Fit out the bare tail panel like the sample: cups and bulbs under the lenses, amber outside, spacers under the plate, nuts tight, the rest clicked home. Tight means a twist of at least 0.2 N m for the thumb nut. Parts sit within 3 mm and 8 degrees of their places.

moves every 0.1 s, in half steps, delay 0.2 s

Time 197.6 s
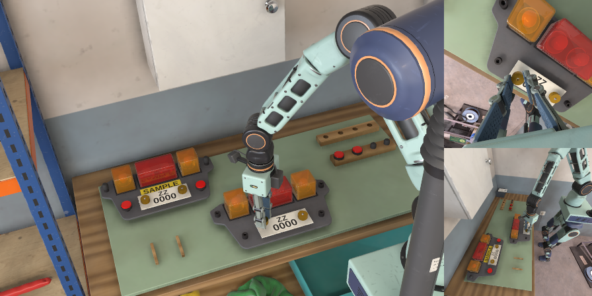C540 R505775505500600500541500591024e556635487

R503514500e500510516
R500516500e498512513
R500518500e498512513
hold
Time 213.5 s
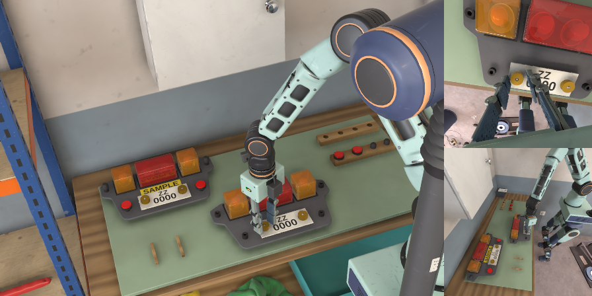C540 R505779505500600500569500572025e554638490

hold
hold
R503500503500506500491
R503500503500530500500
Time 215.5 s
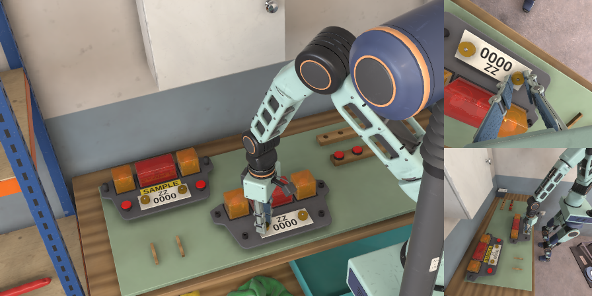C540 R505780505500600500437500422024e534636465

R503498500500618500500
R502498499501620502500e470514460
R502498499501620502500
R502498499500618503500
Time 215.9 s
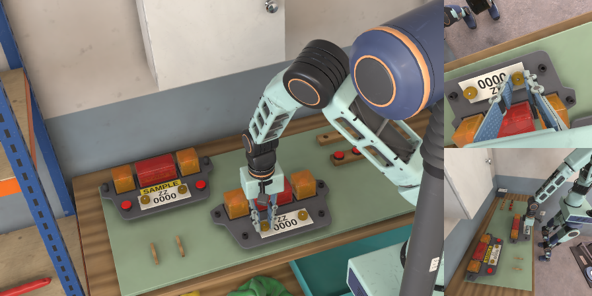C540 R505780505500600500401500510024e528639458

R500498500500620503500e470520460
R500498500501618502500
R499498498500618500500
R499498498500618500500
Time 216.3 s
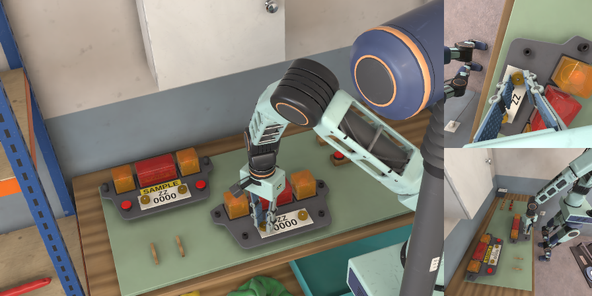C540 R506780505500600500437500577024e522643450

R499496498500616500500
R499496498501616502500
R499496498501614502500e476528463
R499496498500596500500
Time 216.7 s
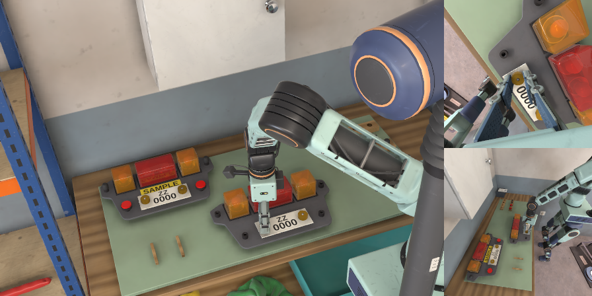C540 R506780505500600500530500595024e517649443

R499496498500576500500
R499496498500542500500
hold
hold
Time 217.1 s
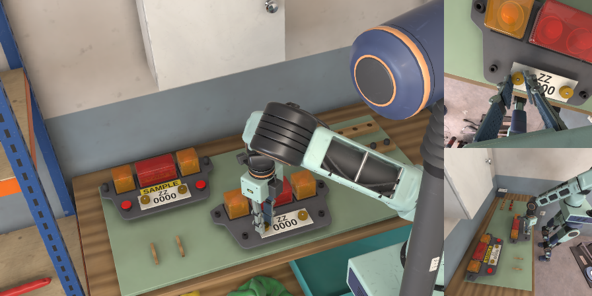C540 R506780505500600500569500572024e513653438

hold
R499496498500498500511
hold
hold
hold
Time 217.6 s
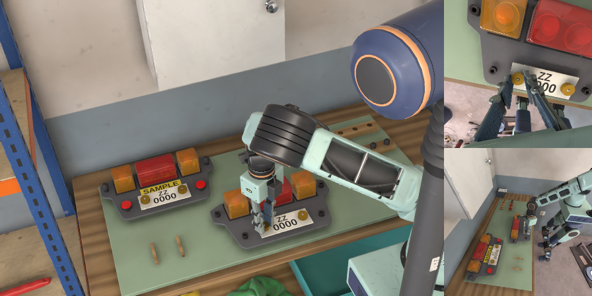C540 R505780505500600500570500572028e513653438

R501502502500484500500
R501502502500456500500
R501500502500426500500e512484516
R502500499500402500500
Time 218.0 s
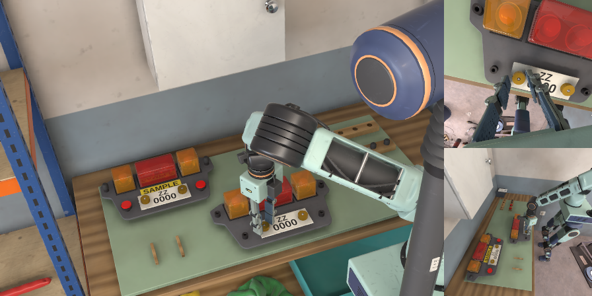C540 R505780505500600500563500578035e514651440

R502500499502390499500
R501498502502384499500
R501500502500382500500
R501500502499384498500e523480533
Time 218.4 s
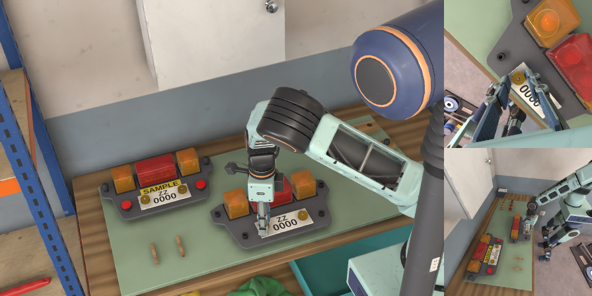C540 R506780505500600500481500598035e519646445

R500500500500382497500
R499500498502382499500
R501500502500384500500
R501500502499384498500
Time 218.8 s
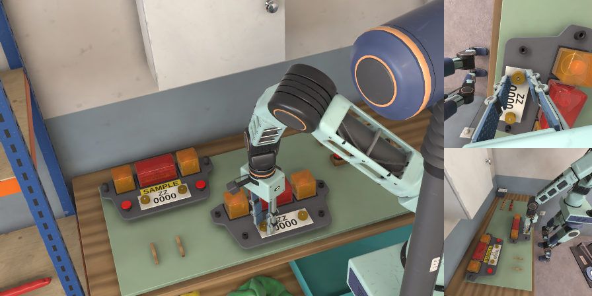C540 R506780505500600500412500547035e525641453

R498500501499384498500
R500500500500384500500e523488530
R501500502500384500500
R502500499500384497500
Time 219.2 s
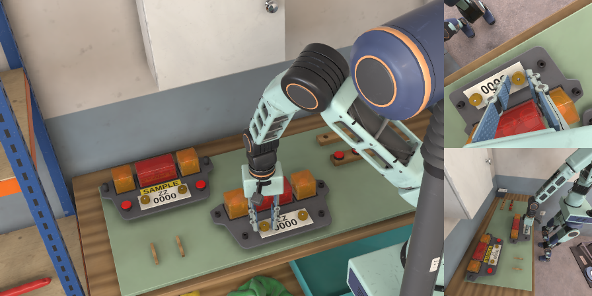C540 R506780505500600500408500462035e530638461

R498500501502384499500
R498500501500384500500
R502500499499384498500
R500500500499382498500
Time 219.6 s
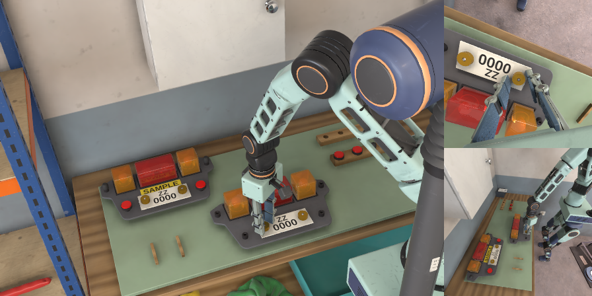C540 R505780505500600500460500408035e536636468

R500500500500384500500
R501500502500386500500
R502500499502384499500e522500526
R500500500500382497500
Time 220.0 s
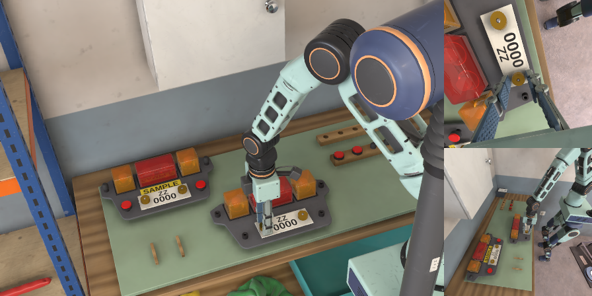C540 R506780505500600500546500411035e543635476

R500500500499384498500
R501502502499384498500
R502502499500384500500
R499500498500382500500e525506529
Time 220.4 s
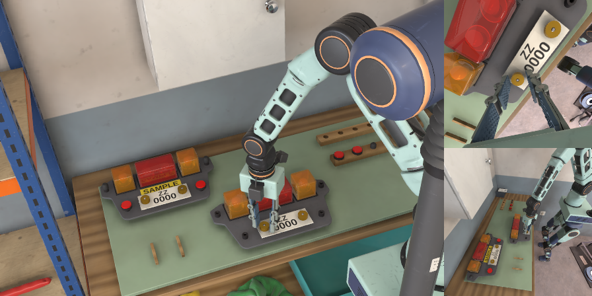C540 R506779505500600500598500479035e548636483

R500500500500394500500
R501500502500414500500
R501500502500444500482
R500500500500476500500
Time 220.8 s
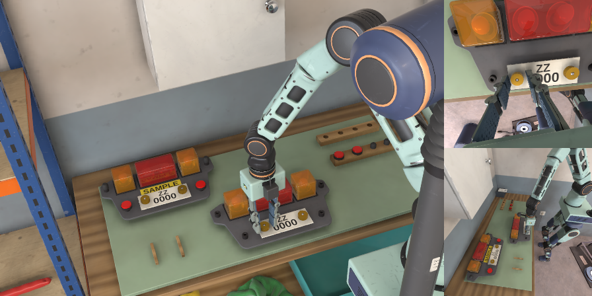C540 R505779505500600500577500564035e553637489

hold
hold
R504500502
hold
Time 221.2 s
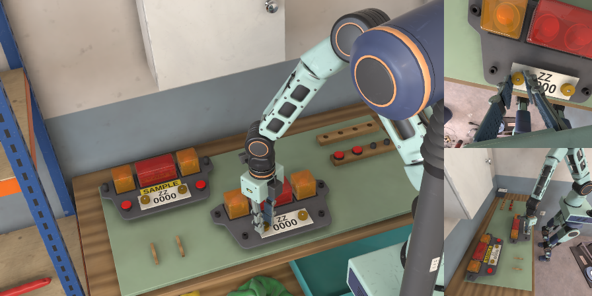C540 R505780505499600500569500572025e554638490

R504500502499516498492
R504500502500546500500
R504500502500576500500
R504500502500602500500
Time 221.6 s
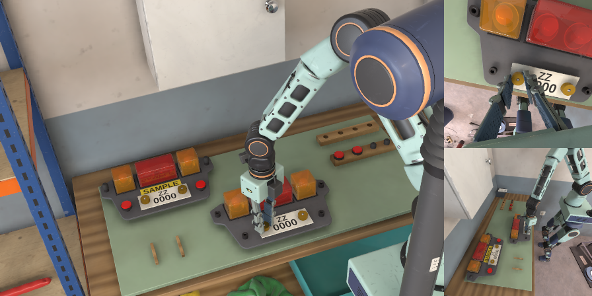C540 R505780505499600500579501561024e553638489

R504500502500614500500
R504500502500618500500e467492462
R504500502500620500500
R504500502500620500500
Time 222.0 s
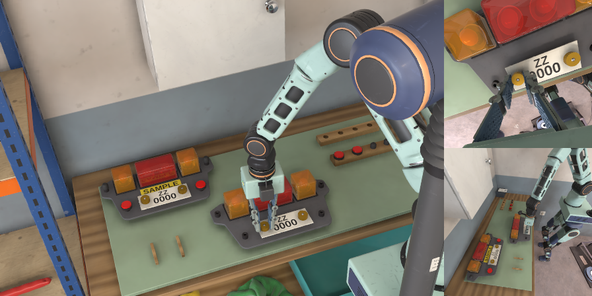C540 R505780505500600499599500486024e548636482

R504500502500622500500
R503500500500620500500
R503498500502620499500
R503498500500620500500e466502458
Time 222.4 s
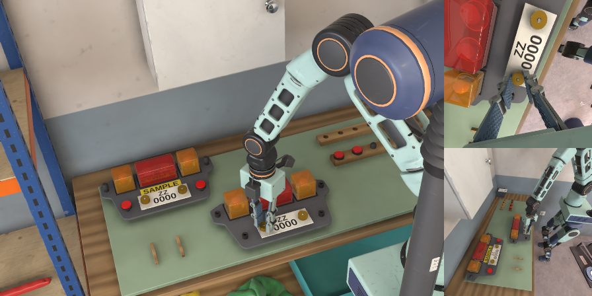C540 R505780505499600499561500421024e542635476

R501498502500618500500
R501498502500620500500
R501498502500618500500
R501498502500618500500
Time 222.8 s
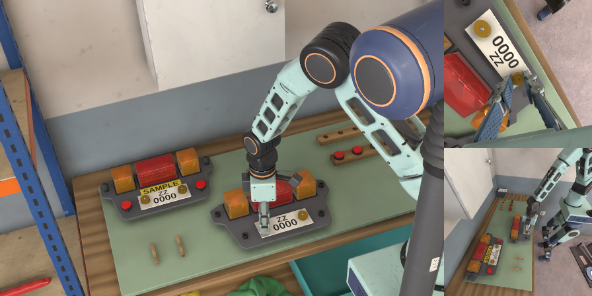C540 R505780505500600500465499406024e536636468

R501498502500616500500
R501498502501618502500
R501498502501616502500
R501498502500618500500e470516460
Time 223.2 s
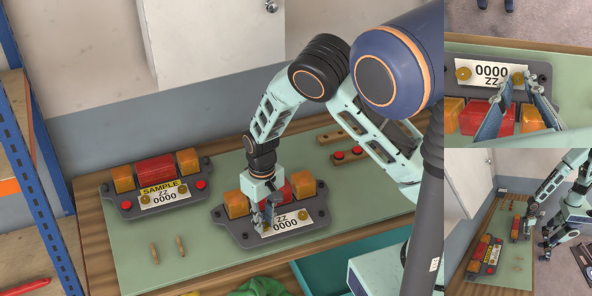C540 R505780505500600499410500457024e530638461

R501498502500618500500
R501498502501616502500
R500498500501616502500
R500498500501618502500e469524458
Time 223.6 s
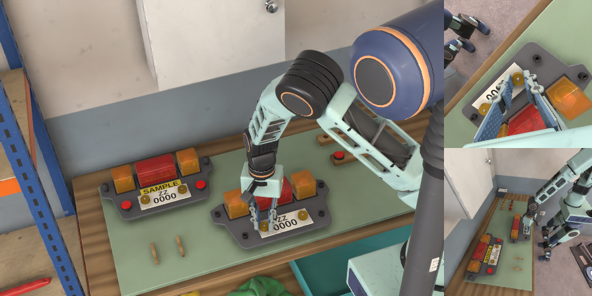C540 R505780505500600499409500542024e524642453

R500498500500616500500
R500498500500616500500
R500496500500614500504
R500496500500614500500e477528464
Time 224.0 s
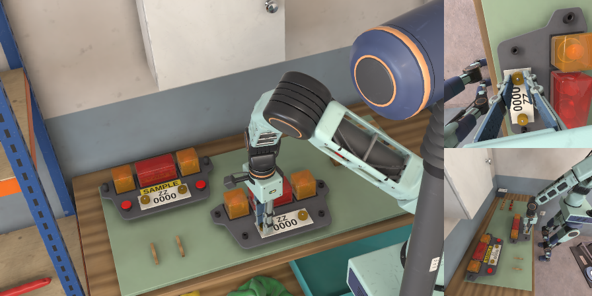C540 R506780505500600500477500597023e518647445

R499496498501606502500
R499496498501590502500
R500498500500560500490
R502498499500528500490
